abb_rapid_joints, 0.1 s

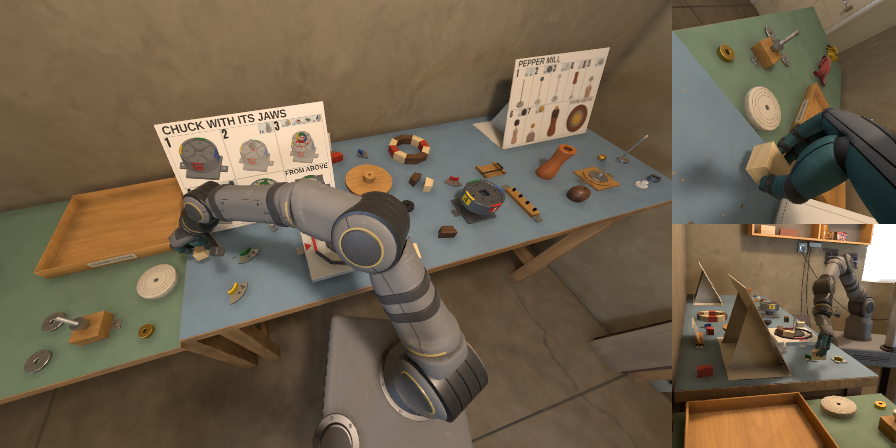R joints -39 39 36 77 -9 34 -44, 283 534 917, 23 6 -97, -28 96 -1, 19, tips 13 21 105, 18 52 106, 3 53 105. Torso joints 467. Base. Camera 13 166 1429, 59 5 -81, 8 -100 0
MoveAbsJ [-38.6,39.1,36.0,76.8,-8.6,34.0,-44.3], vmax, fine, tool0;
g_MoveTo 19.1;
Set_thumb [12.6,20.8,104.6];
Set_index [17.8,52.4,105.5];
Set_middle [3.5,52.6,105.3];
Set_torso [466.7];
Set_base [0.0,0.0,0.0];

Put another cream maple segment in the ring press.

MoveAbsJ [-40.9,23.5,25.8,89.2,-10.4,31.9,-23.1], vmax, fine, tool0;
g_MoveTo 4.2;
Set_thumb [15.5,47.9,94.8];
Set_index [16.7,34.5,98.5];
Set_middle [3.7,42.6,101.3];
